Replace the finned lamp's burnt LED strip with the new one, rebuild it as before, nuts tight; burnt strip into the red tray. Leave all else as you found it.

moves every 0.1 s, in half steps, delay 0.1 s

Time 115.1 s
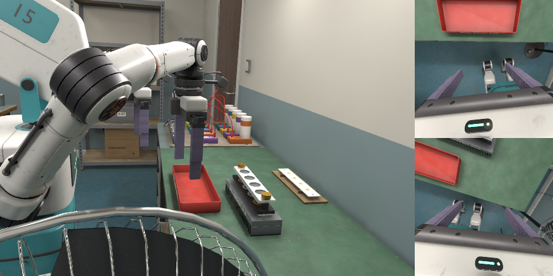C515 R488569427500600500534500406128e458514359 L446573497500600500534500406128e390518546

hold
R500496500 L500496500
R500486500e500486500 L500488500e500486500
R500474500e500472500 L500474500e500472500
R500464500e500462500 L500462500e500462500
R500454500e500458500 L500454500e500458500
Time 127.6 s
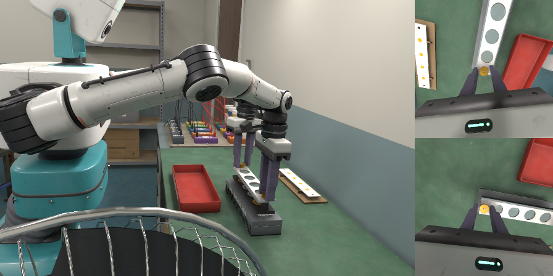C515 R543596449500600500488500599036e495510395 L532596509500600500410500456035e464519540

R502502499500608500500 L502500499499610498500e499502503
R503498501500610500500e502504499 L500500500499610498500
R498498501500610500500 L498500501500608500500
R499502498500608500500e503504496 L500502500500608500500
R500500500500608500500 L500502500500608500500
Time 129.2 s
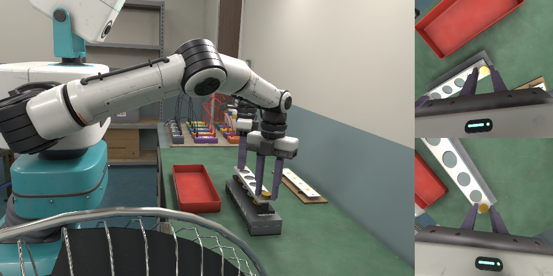C515 R543596449500600500585500448036e494508396 L532596510500600500521500598035e465524541

hold
hold
R500500500500500500494 L499500498500500500495
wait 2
R500500500500454500500 L499500498500454500500e499488498
R500500500500408500500 L499500498500408500500
R500500500500392500500 L499500498500392500500
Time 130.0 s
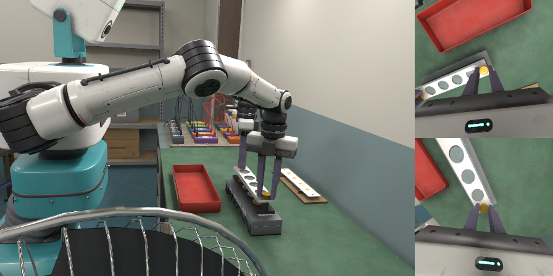C515 R543596449500600500595500469027e494509396 L532596510500600500497500600026e465523541

R500500500500392500500 L501500497500392500500
R500500500500392500500 L501500497500392500500e499492498
R500500500500390500500 L501500497500392500500
R500500500500390500500 L501500497500392500500e501492497
R498500501500392500500 L501500497500390500500
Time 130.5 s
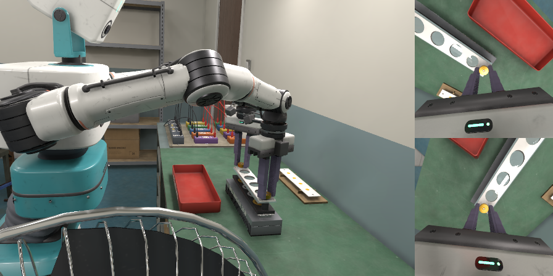C515 R544596450501600500575500566027e496512393 L532596510500600500414500550026e464522541

R497500499500392500500 L500500496500390500500e502488495
R497500499499390503500 L501500497500392500500
R497500499499390503500 L503500496500392500500
R499500498500392500500 L503500496500392500500e502492495
R499500498500392500500 L503500496500390500500
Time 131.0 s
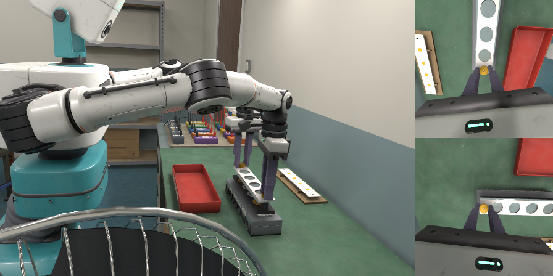C515 R544596450500600500483500598027e497516392 L532596510500600500412500452026e464520541

R499500498500392500500 L503500496500390500500e501488493
R499500498498392501500 L503500496499392498500
R499500498498390501500 L503500496499392498500
R499500498500390500500 L504500498499390498500e500488496
R499500498500392500500 L504500498500390500500
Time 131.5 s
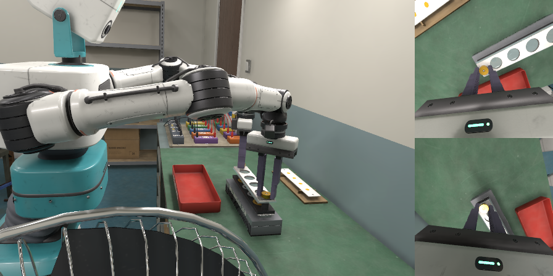C515 R543596450500600500407500536027e498519390 L532596510500600500496500400026e464517540

R499500498500392500500e502504499 L504500498500392500500
R499500498498392501500 L504498498499392498500
R499500498498392501500 L504498498499390498500e500486496
R501500497500390500500 L504498498499390498500
R501500497500390500500 L504498498502390499500
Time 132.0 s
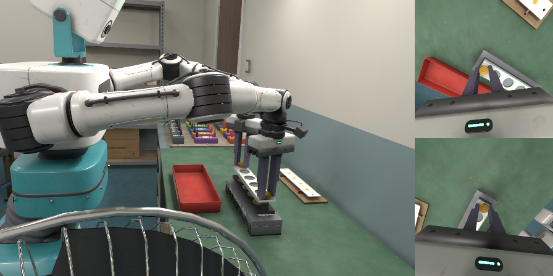C515 R543596450500600500421500439027e499521390 L532596510499600500584500445026e464514538

R501500497500392500500 L502498499500392500500e500484491
R501500497500392500500 L502498499500392500500
R501500497500392500500 L502498499500392500500
R501500497500392500500 L502498499500390500500e500486491
R501500497500398500510 L502498499500398500510
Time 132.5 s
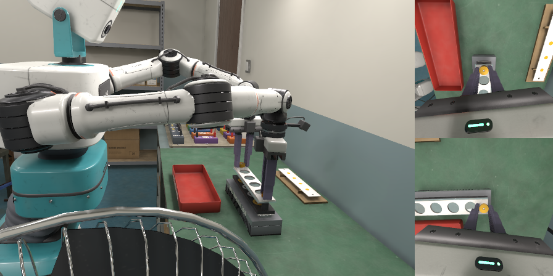C515 R543596450500600500511500401027e499523389 L532596510500600500590500543026e464511536

R502500499500436500508 L502498499500436500509
hold
hold
R498500501500500500500
L498502501
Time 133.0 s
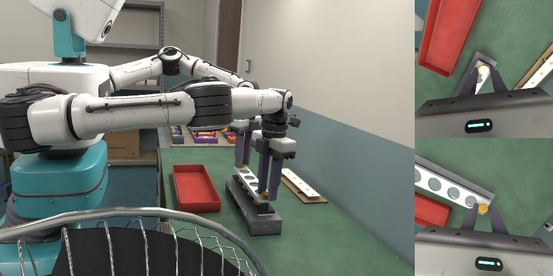C515 R544596449500600500548500412035e499524389 L533595509500600500567500574035e464509535

R500500500500508500500 L498502501500508500500
R500500500500546500500 L498500501500546500500
R500500500500586500500e497488504 L500500500500586500500e500508504
R500500500500604500500 L500500500500604500500
R500498500500608500500 L500500500502608499500
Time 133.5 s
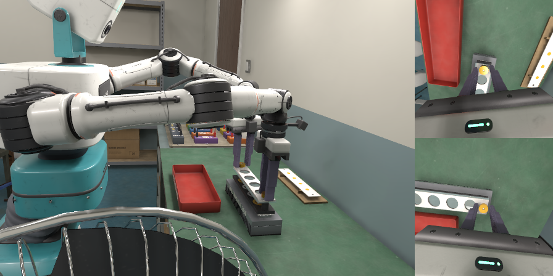C515 R543596449500600500506500400035e499523389 L532596509500600500592500539035e464510536

R498500501500610500500 L501502502500610500500e499512507
R500500500500610500500 L500502500500610500500
R500500500500608500500 L500500500500608500500
R500500500500608500500 L498500501500608500500e501512506
R501500502500608500500 L500500500500608500500
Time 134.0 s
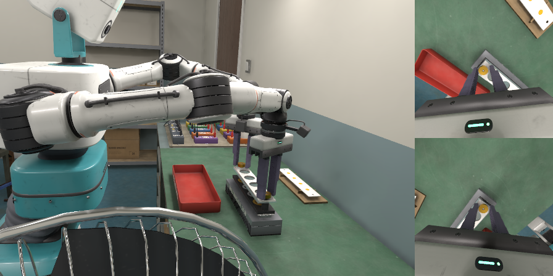C515 R543596449500600500418500443035e499521390 L532596509500600500581500441035e464514538

R500500500500608500500 L500500500500608500500e498510505
R500500500500610500500 L500500500500608500500
R500500500500610500500 L500500500500608500500e499506503
R500500500500608500500 L500500500500610500500
R500500500500608500500e497488504 L500500500500610500500
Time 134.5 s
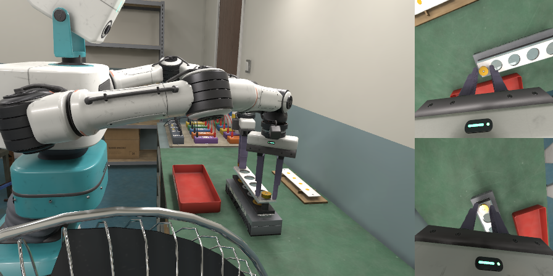C515 R543596449500600500409500541035e498519390 L532596510500600500491500400035e464517539

R500500500500608500500 L500500500500608500500
R500500500500608500500 L500500500500608500500e499508503
R500502500500608500500 L500500500500608500500
R500500500499608498500 L500500500500608500500e498502501
R498500501500610500500 L500500500499608498500
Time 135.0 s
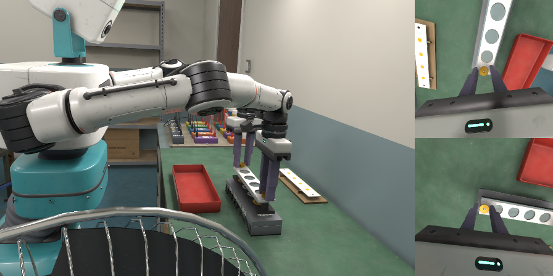C515 R543596449500600500488500599035e498517391 L532596509499600500410499456035e465520540

R500500500500610500500e496484509 L500500500499610498500
R502500499500608500500 L500500500500610500500
R500500500500608500500 L500500500500608500500
R498500501500608500500 L500502500500608500500e498502501
R501500502500608500500 L501500502499608498500
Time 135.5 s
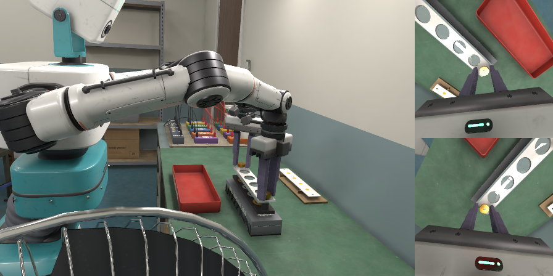C515 R543596449500600500579500561035e496513392 L532596509499600500416500554035e465522541

R500500500498608501500 L502498499499608498500
R500500500500610500500 L500500500500610500500
R500500500500610500500 L500500500500610500500e500502500
R499500498500600500500 L500500500500600500500
R500500500500562500500 L500500500500562500500
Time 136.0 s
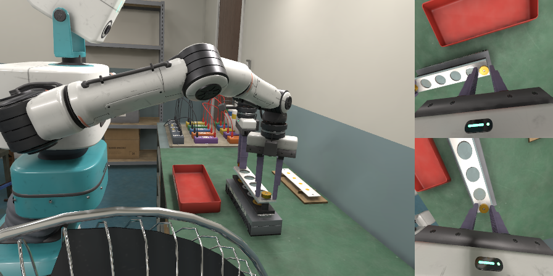C515 R543596450500600500594500465035e495510395 L532595510500600500503500600035e464523541

R500500500500522500500 L500502500500522500500
hold
R500500500500500500487 L500500500500500500487
hold
R500500500 L500500500
hold
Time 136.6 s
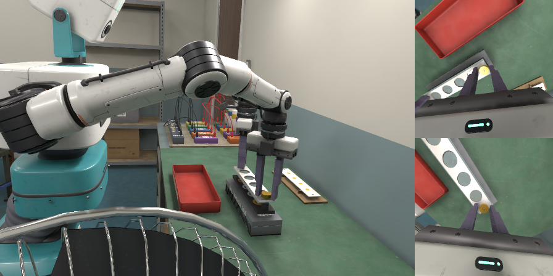C515 R543596449500600500585500448027e495509396 L532596510500600500521500598027e465524541

hold
R500500500500500500494 L499500498500500500495
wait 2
R500500500500454500500 L499500498500454500500
R500500500500408500500 L499500498500408500500e499490498
R500500500500392500500 L499500498500392500500
R500500500501392502500 L499500498500392500500
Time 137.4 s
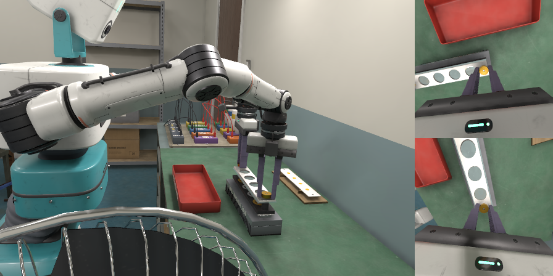C515 R543596449500600500599500489027e495510395 L532596510500600500478500597026e464523541

R500500500501392502500e504510495 L501498497500390500500
R500500500500392500500 L501498497500390500500
R498500501500390500500 L500498496500392500500e499490498
R498500501500390500500 L500498496500392500500
R498500501500392500500 L500498496500390500500e502488495
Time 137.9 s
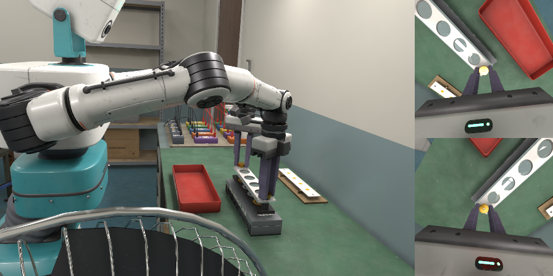C515 R544596450500600500560500580027e496513393 L532596510500600500405500532026e464522541

R497500499500392500500 L500498496500390500500
R497500499501390502500 L503498496500390500500
R497500499501390502500 L503498496500392500500e500492496
R497500499501392502500 L503498496500392500500
R499500498500392500500 L503498496500390500500e503488492
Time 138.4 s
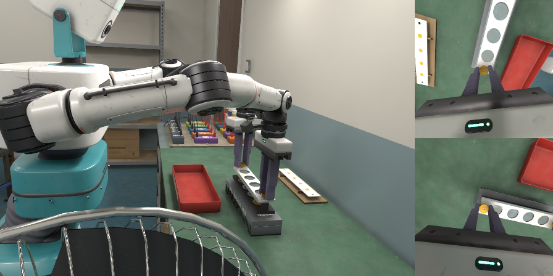C515 R544596450500600500463500593027e498517391 L532596510500600501424500435026e464519541

R499500498500392500500 L503498496499390498500
R499498498498392501500 L503498496499390498500
R499498498498390501500 L504498498499390498500e500488496
R499498498500390500500 L504498498499390498500
R499498498500392500500e501502497 L504498498499390498500e502486495
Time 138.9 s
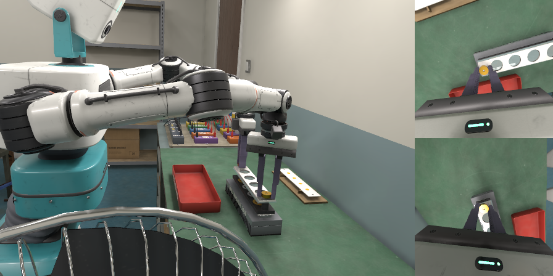C515 R543596450500600500401500516027e498520390 L532596510499600500516500401026e464517539

R499498498500392500500 L504498498500392500500
R501498497500392500500 L504498498500392500500
R501498497500392500500 L504498498502390499500e497488495
R501498497500390500500 L504498498502390499500
R501498497500390500500 L502498499500390500500e500482491
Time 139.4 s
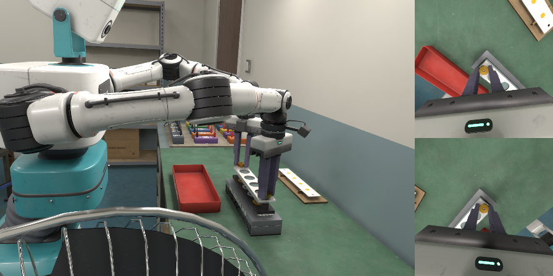C515 R543596450500600500435500424027e499521389 L532595510500600500593500463026e464514538

R501498497500392500500 L502498499500390500500
R501498497500392500500 L502498499500390500500
R501498497500392500500 L502498499500392500500e498486492
R502498499500398500510 L502498499500400500510
R502498499500436500508 L502498499500436500509
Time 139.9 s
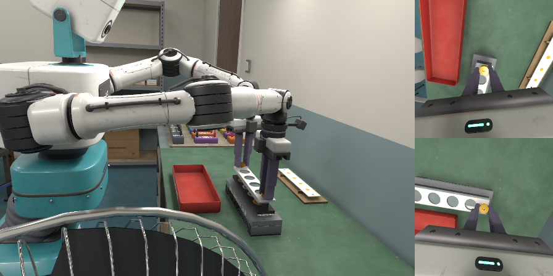C515 R543596450500600500531500405027e499524389 L532595510500600500580500560026e464510536

hold
hold
R498502501500500500500
hold
R500500500500508500500 L498502501500508500500
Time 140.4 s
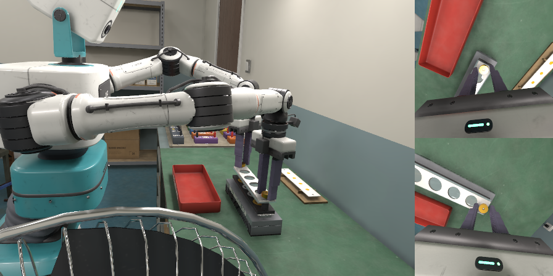C515 R543595449500600500548500412035e499524389 L533595509500600500567500574035e464509535

R500500500500546500500 L498500501500546500500
R500500500500586500500e498488501 L500500500500586500500e500508504
R500500500500604500500 L500500500500604500500
R500498500500608500500 L498500501502608499500
R498500501500610500500 L499502503500608500500e499510507
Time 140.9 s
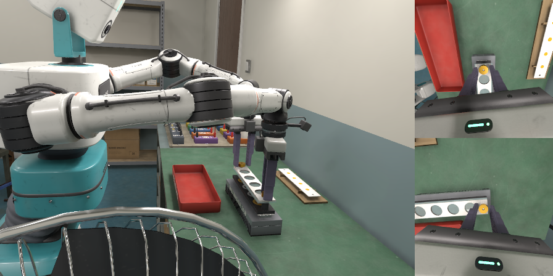C515 R544595449500600500486500401035e499522389 L532595509500600500598500519035e464511536

R498500501500610500500 L500500500500608500500
R500500500500608500500 L500500500500610500500
R500500500500608500500 L500502500500610500500e500512504
R501500502500608500500 L500500500500608500500
R502500499500608500500 L500500500500608500500
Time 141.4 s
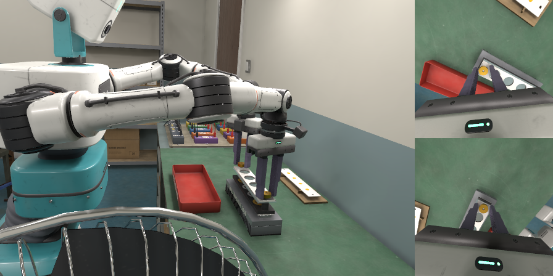C515 R543596450500600500408500461035e499521390 L532595510500600500567500425035e464514538

R500500500500610500500 L500500500500608500500e500510504
R500500500500610500500 L500500500500608500500
R500500500500608500500e497484506 L500500500500608500500
R500500500500608500500 L500502500500608500500e497508504
R500498500500608500500 L500500500499610498500
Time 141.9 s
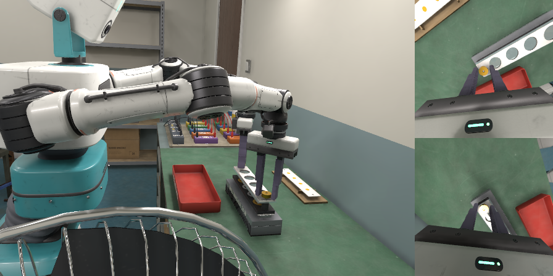C515 R544596449500600500419500559035e498518391 L532595509500600500471500404035e464518540

R498500501500608500500 L500498500500610500500e497506504
R500500500500608500500 L500500500502608499500
R500500500500608500500 L500500500502608499500
R500500500500610500500 L500500500500608500500e499508503
R500500500500610500500 L500500500500608500500
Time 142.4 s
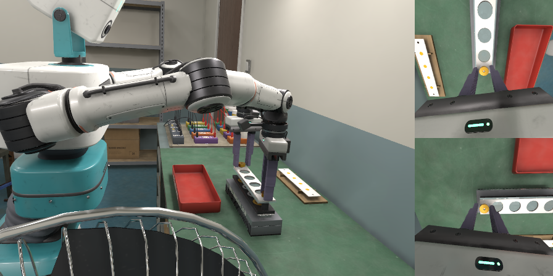C515 R543596449500600500508500600035e497515391 L532595509500600500403500476035e464520541

R502500499498608501500 L500500500500610500500e500502500
R500500500498608501500 L500500500500610500500
R498500501500608500500 L502500499500608500500
R500500500500608500500 L500502500500608500500e499506503
R500500500500610500500 L500500500499608498500
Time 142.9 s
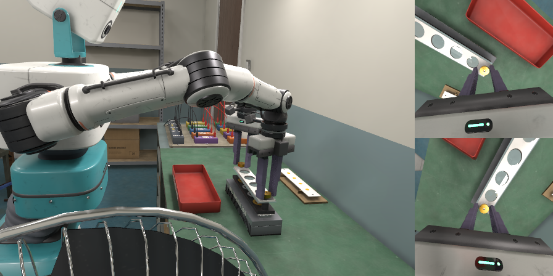C515 R543596450500600500590500544035e496513393 L532595509500600500429500570035e465522541

R500500500500610500500 L500498500499608498500
R500500500500608500500 L500500500500608500500e500504500
R500498500500600500500 L500500500500602500500
R500500500498562501500 L500500500500564500500
R500500500498522501500 L500500500500522500500
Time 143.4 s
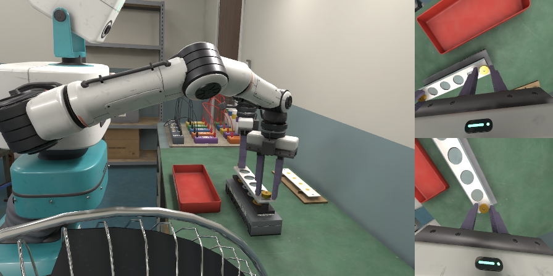C515 R543595449500600500588500452035e495509395 L532595509500600500517500599035e464524541

hold
R499500498500500500487 L500500500500500500487
hold
hold
hold
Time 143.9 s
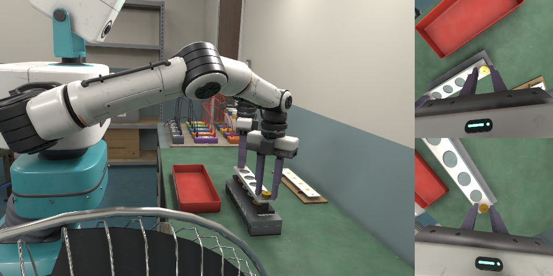C515 R543595449500600500585500448031e495509395 L532595509500600500521500598035e464524542

hold
hold
R500500500500500500494 L499500498500500500495
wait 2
R500500500500454500500 L499500498500454500500
R500500500500408500500 L499500498500408500500e501490497
R500500500500392500500 L499500498500392500500
R500500500500392500500 L501500497500392500500
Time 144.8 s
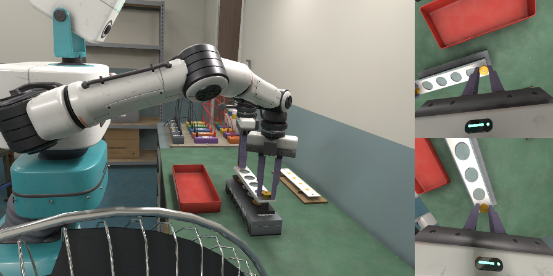C515 R543595449500600500598500479027e495510394 L532595510500600500488500599026e464523542

R500500500501392502500e503508494 L501500497500392500500e500496496
R498500501501392502500 L501500497500390500500
R498500501500390500500 L501500497500390500500e500488496
R498500501500390500500 L501500497500392500500
R498500501501392502500 L501500497500392500500
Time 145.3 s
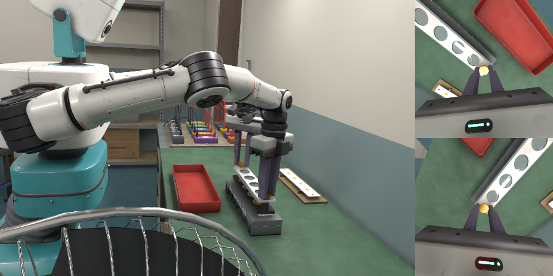C515 R544595449500600500568500573027e496513393 L532595510500600500409500541026e464521541

R497500499501392502500 L501500497498390501500e503490494
R497500499501390502500 L503500496498390501500
R497500499500390500500 L503500496500392500500
R497500499500392500500 L503500496500392500500
R497500499499392503500 L503500496499390498500e499490498
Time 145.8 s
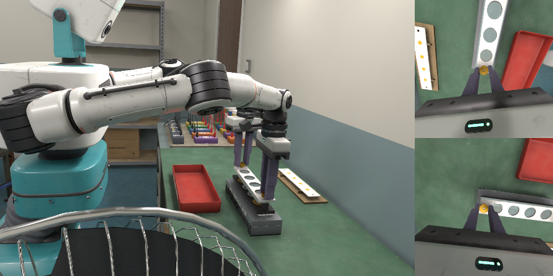C515 R544595450501600500473500596027e498517391 L532595510500600500418500443026e464519540

R497500499499392503500 L503500496499390498500
R498500496500390500500 L503500496500392500500
R498500496500390500500 L504500498500392500500e501488493
R498500496498392501500e500502500 L504500498499390498500
R498500496498392501500 L504500498499390498500
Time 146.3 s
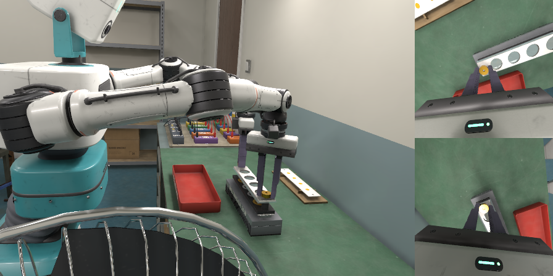C515 R544595450500600501403500526027e498520390 L532595510499600500506500400026e464517539

R498500496498392501500 L504500498500390500500
R500500496498392501500 L504500498500390500500e501488493
R501500497498390501500 L504500498502392499500
R501500497500390500500 L502498499502392499500
R501500497500392500500 L502498499500390500500e499486494
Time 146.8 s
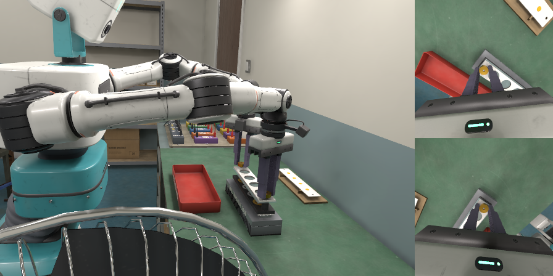C515 R543595450500600500428500431027e499521390 L532595510500600500589500454026e464514538

R501500497500392500500 L502498499500390500500
R501500497500392500500 L502498499500392500500
R501498497499392498500 L502498499500392500500e500486491
R502498499500398500510 L502498499500398500510
R502500499500436500508 L502498499500436500509
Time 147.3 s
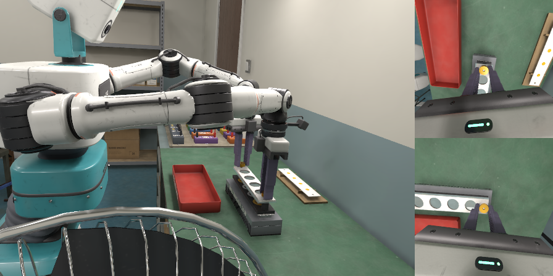C515 R543595450500600500521500402027e499523389 L532595510500600500585500552026e464510536

L502498499500478500500
L500500500
hold
R500500500500500500500
R498500501500506500500 L498500501500508500500
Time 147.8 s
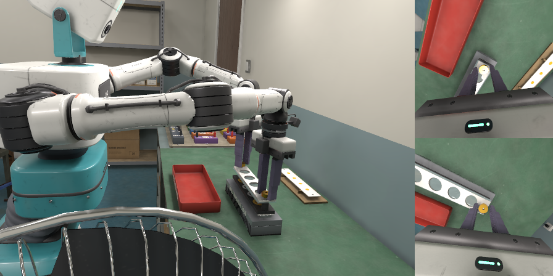C515 R544595449500600500548500412035e499524389 L533595509500600500567500574035e464510535

R498500501500546500500 L498500501500546500500e499502503
R500500500500586500500 L500500500500586500500
R500500500500604500500e497488504 L500500500500604500500e499510507
R500500500500608500500 L500502500500608500500
R499498503500610500500 L500502500500610500500
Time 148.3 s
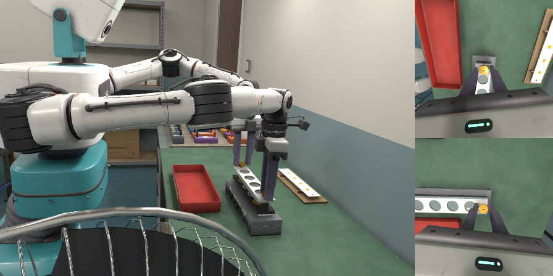C515 R543595449500600500496500400035e499523389 L532595509500600500596500529035e464511537

R498500501500610500500 L500500500500608500500e499512507
R500500500500608500500 L500500500500608500500
R502500499500608500500 L500500500500610500500e500510504
R502500499500608500500 L500500500500608500500
R500500500500608500500 L501500502500608500500e499506503
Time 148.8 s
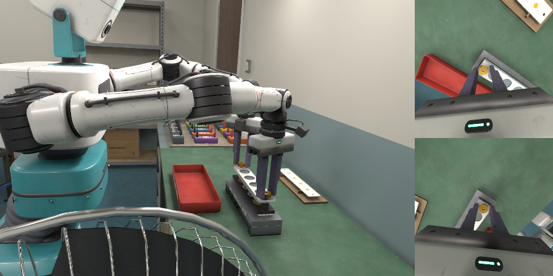C515 R543595449500600500412500452035e499521390 L532595509500600500574500433035e464515538

R498500501500610500500 L500502500500608500500
R500500500500610500500 L500500500500608500500
R500500500500608500500e497486504 L500500500500610500500e498512505
R500500500500608500500 L500500500500610500500
R500498500500608500500 L500500500500608500500e499506503
